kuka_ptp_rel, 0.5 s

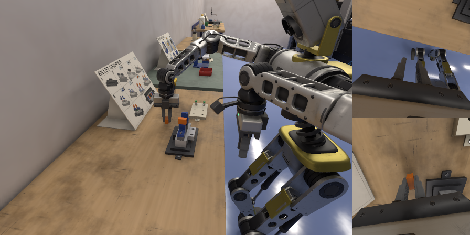R joints 104 24 -124 78 -70 66 137, 524 -151 34, 0 0 -100, -100 3 0, 15. L joints 120 68 -106 138 -73 90 59, 290 229 152, 0 0 -100, -17 -99 0, 26. Torso joints 380. Base. Camera 466 697 507, 1 -88 -48, -100 -2 0

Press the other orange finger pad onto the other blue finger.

R: PTP_REL {A1 7.50, A2 -0.27, A3 8.46, A4 7.93, A5 1.36, A6 9.94, A7 -30.15}
R: GRIP(0.5)
L: PTP_REL {A1 -0.06, A2 -0.05, A3 -0.03, A4 -0.09, A5 -0.05, A6 -0.03, A7 -0.05}
